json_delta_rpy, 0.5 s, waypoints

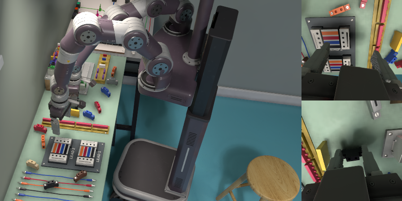R 426 158 44, 0 0 -100, 31 -95 0, 43. L 390 365 122, 1 1 -100, 0 -100 -1, 94. Base. Camera -127 1296 1378, 12 -69 -72, -95 -28 11

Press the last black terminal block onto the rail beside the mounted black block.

{"right": {"position": {"x": 0.6, "y": 0.0, "z": 8.8}, "rotation": {"roll": -0.1, "pitch": 0.1, "yaw": -0.3}, "grip": 0.00}, "left": {"position": {"x": -3.7, "y": 13.8, "z": -2.2}, "rotation": {"roll": -0.1, "pitch": 0.1, "yaw": -3.5}, "grip": 0.57}, "base": {"forward": 0.2, "left": -0.1, "turn_left": 0.0}}
